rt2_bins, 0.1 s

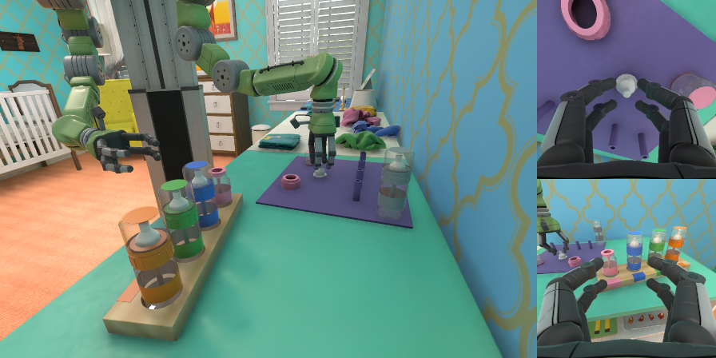R 449 82 148, 51 85 -14, 86 -51 0, 61, tips 19 -39 147, 18 38 146, -18 38 147, -18 -39 147. L 323 540 53, 0 0 -100, -100 0 0, 28, tips 19 22 146, 18 -22 146, -18 -22 147, -18 22 147. Base. Camera 1030 344 322, -91 5 -40, 7 100 -5

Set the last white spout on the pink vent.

0 128 128 128 128 128 128 131 128 128 128 128 128 128 128 128 128 128 128 128 128 128 124 128 128 128 212 128 126 128 128 130 128 128 130 128 128 126 128 128 128 128
